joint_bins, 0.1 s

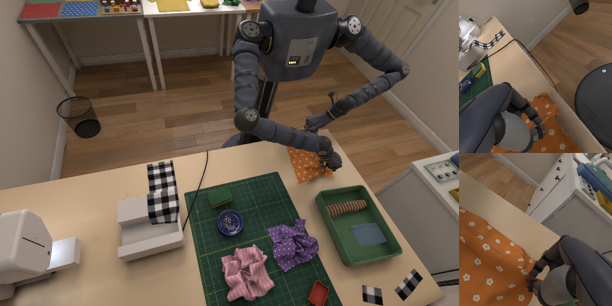R joints 66 19 -95 85 79 -41 -18, 479 70 825, 0 0 -100, 13 99 0, 0, tips 15 40 123, 16 54 124, 6 45 63, -10 43 56, -22 41 51. L joints 49 57 -91 130 66 -44 -28, 269 100 827, 0 0 -100, 13 99 0, 0, tips 15 -39 123, 16 -53 125, 7 -45 63, -10 -43 56, -22 -41 51. Torso joints 730. Base. Camera 874 -573 1677, -54 23 -81, 28 96 8

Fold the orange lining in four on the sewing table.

130 125 130 125 131 125 126 1 128 128 128 128 128 128 128 128 128 128 128 128 128 128 128 131 132 130 130 133 127 127 0 128 128 128 128 128 128 128 128 128 128 128 128 128 128 128 128 128 128 128
